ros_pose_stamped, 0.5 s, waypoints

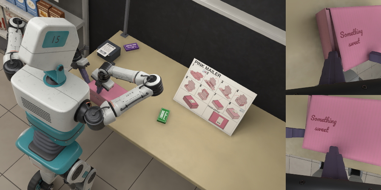R 370 -30 116, 10 24 -97, -8 -97 -24, 0. L 407 79 85, -4 -48 -87, -9 -87 48, 0. Base. Camera -643 -747 1635, 58 25 -77, 52 -85 11
right_pose: {position: {x: 0.3697, y: -0.0299, z: 0.1163}, orientation: {x: -0.991, y: 0.044, z: -0.047, w: 0.121}}
right_gripper: {position: 0.0000}
left_pose: {position: {x: 0.4069, y: 0.0795, z: 0.0852}, orientation: {x: 0.967, y: -0.047, z: -0.010, w: 0.250}}
left_gripper: {position: 0.0000}
base: {forward: 0.0000, left: 0.0000, turn_left: 0.000}

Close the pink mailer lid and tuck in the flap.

right_pose: {position: {x: 0.3715, y: -0.0302, z: 0.0851}, orientation: {x: -0.990, y: 0.046, z: -0.048, w: 0.120}}
left_pose: {position: {x: 0.4074, y: 0.0811, z: 0.0734}, orientation: {x: 0.969, y: -0.046, z: -0.009, w: 0.241}}
base: {forward: 0.0001, left: 0.0001, turn_left: 0.000}
